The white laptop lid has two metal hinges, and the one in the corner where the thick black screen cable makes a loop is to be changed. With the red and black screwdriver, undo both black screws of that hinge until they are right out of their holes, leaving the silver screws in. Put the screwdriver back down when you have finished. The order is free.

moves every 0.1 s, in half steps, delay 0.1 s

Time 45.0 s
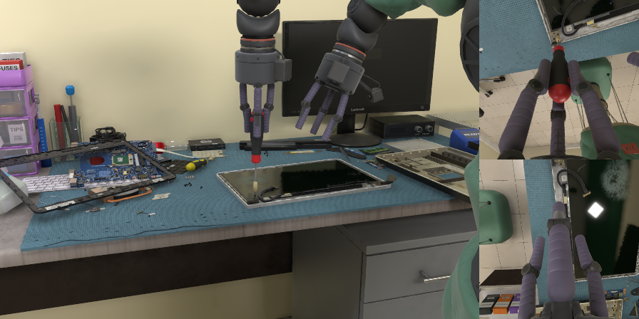C516 R537552490459591490434477571051e607469425 L508549482498600508591498542025e515456395

hold
hold
hold
hold
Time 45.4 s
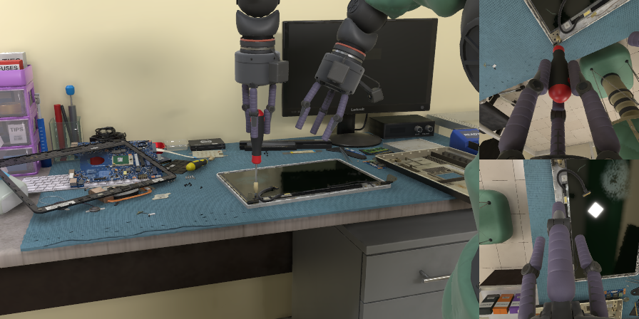C516 R537552490459591490434477571051e607469425 L508549482499600507597499525025e515456395

L502496496502500501500
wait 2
L501496498
hold
L498496499
L498498499
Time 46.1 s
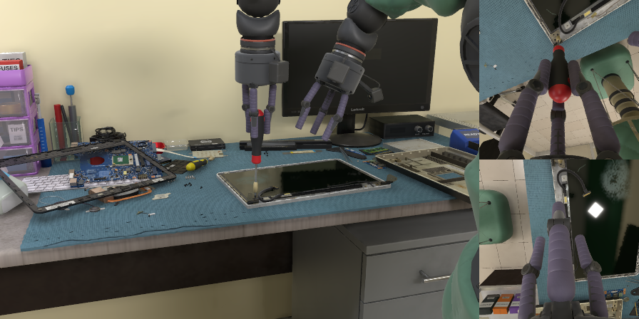C516 R537552490459591490434477571051e607469425 L508549482498600508597500525025e515456395

L499502497
L501502498
hold
hold
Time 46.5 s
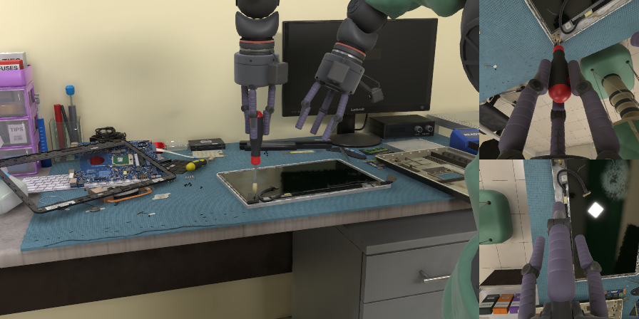C516 R537552490459591490434477571051e607469425 L508550482498600508597500525025e515456395

hold
L501504498
L501510498500494500500
L501510498499454497500
L500510500501406494500
L500510500501370489500
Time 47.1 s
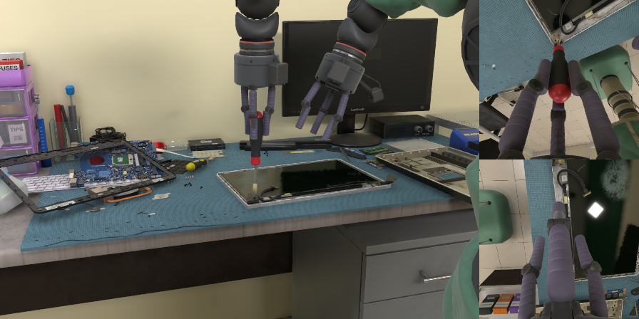C516 R537552490459591490434477571051e607469425 L508550482498600508595499531025e515457395

L500510500503352490500
L500510500503346490500
L498510499503342490500
L498510499504342488500
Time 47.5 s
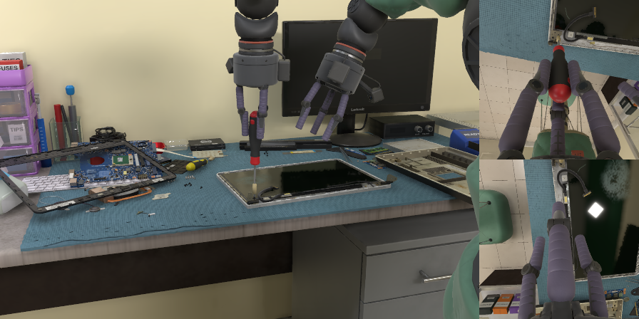C516 R537552490459591490434477571051e607469425 L508550482498600508549494587025e515458396

L496510498504342488500
L496510498504342488500
L497510496504342488500
L497510496503342490500
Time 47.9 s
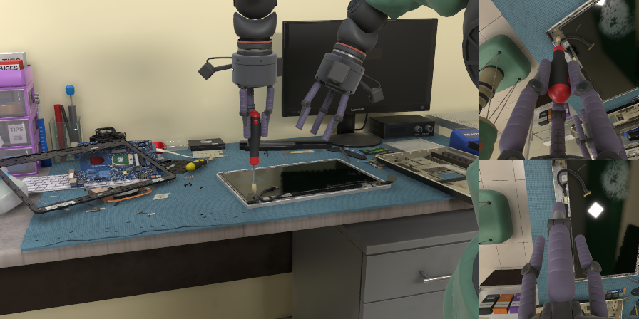C516 R537552490459591490434477571051e607469425 L507550482499600507465493593025e515459396

L498510495503342490500
L498510495503342490500
L499510493503342490500
L499510493504344488500
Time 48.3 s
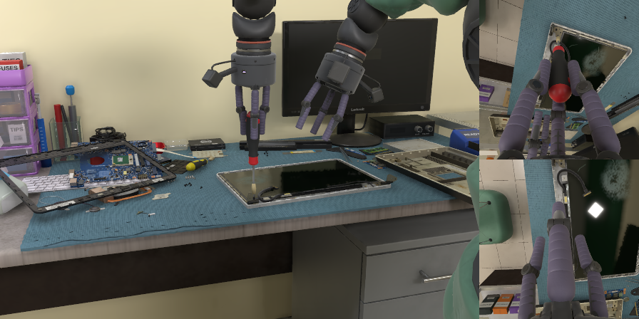C516 R537552490459591490434477571051e607469425 L507550482498600508406496534025e515459395

L502510492504344488500
L502510492501342489500
L504510493501342489500
L506510494501342489500
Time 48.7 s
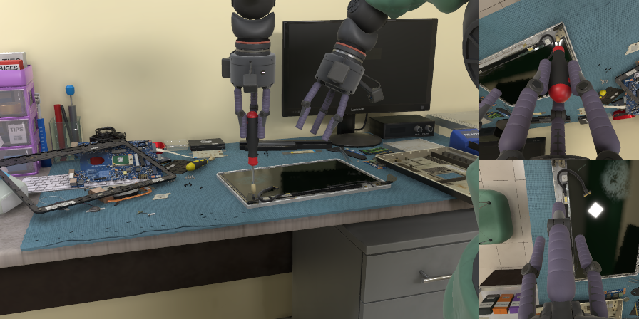C516 R537552490459591490434477571051e607469425 L506550481499600508413503451025e515459394

L506508494501344489500
L506500494501352489500e500500504
L506490494503372490500e500496504
L505488496500436496500
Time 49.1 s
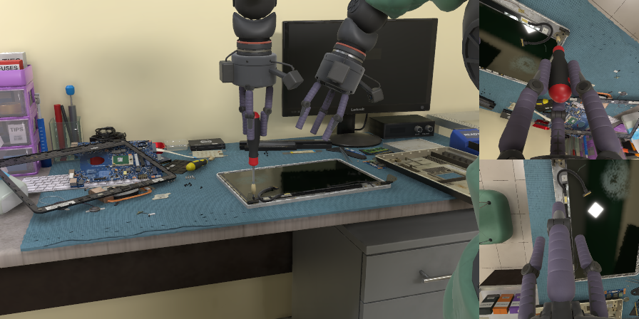C516 R537552490459591490434477571051e607469425 L507550481498600508480507402025e515459394

L501480498502510501500
L499484497499578506500
L497490496498618508500
L496492498497638510500
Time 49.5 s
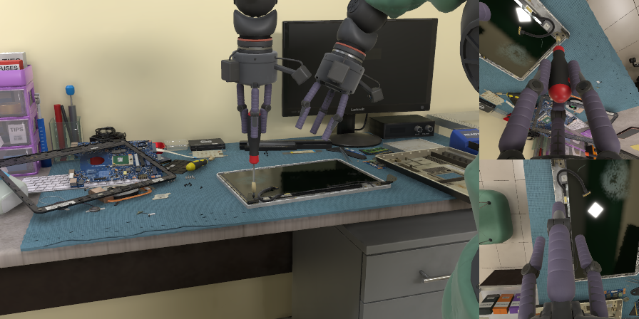C516 R537552490459591490434477571051e607469425 L507549481498600508493508401025e515457394

L496494498498646512500
L496492498498648512500
L498494499498650512500
L498494499498650512500
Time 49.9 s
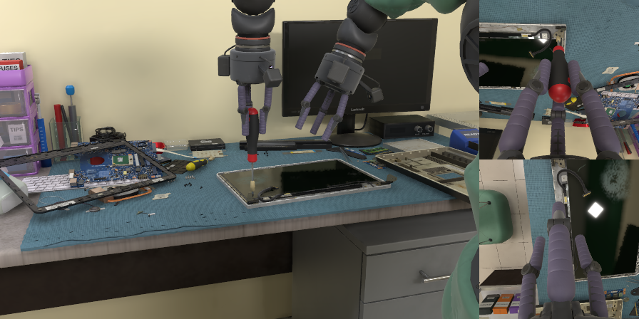C516 R537552490459591490434477571051e607469425 L506548481498600508425504434025e515456394

L498494499498650512500
L499494497499650511500
L500496496498650512500
L500496496498650512500
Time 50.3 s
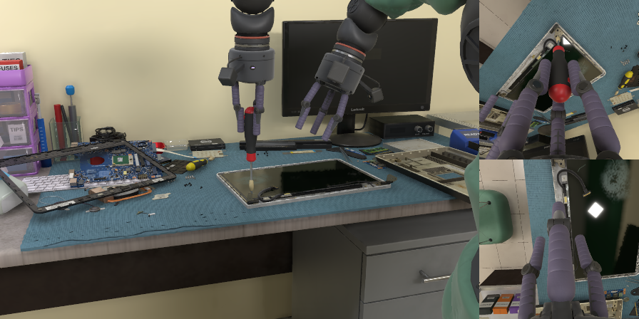C516 R537552490459591490434477571051e607469425 L506548481498600508401497510025e514456394

L502496496498652512500
L502496496496652512500
L503498495496652512500
L503500495496650512500
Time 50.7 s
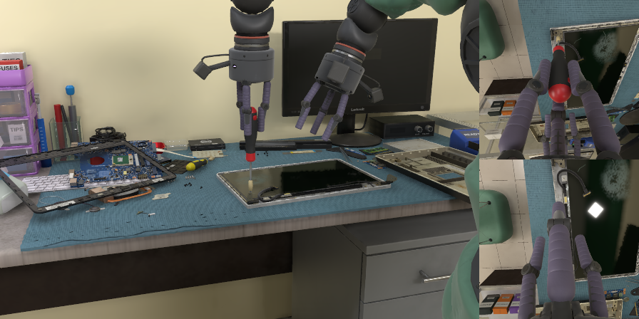C516 R537552490459591490434477571051e607469425 L505548481498600508441492580025e514455394

L501500494499650511500
L501500494499650511500
L502500492499650511500
L504500493498652512500
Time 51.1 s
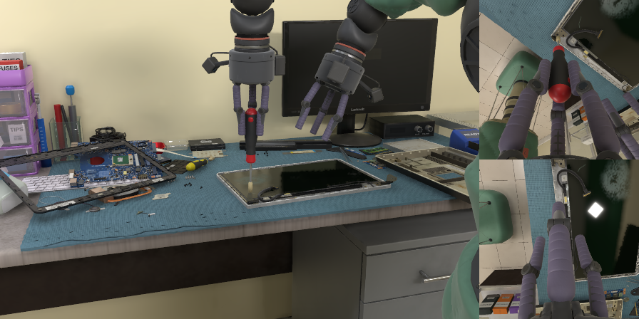C516 R537552490459591490434477571051e607469425 L506548480498600508520493598025e514455393

L504500493498648512500
L503500495497630510500
L501500494498606508500
L501500494499568506500
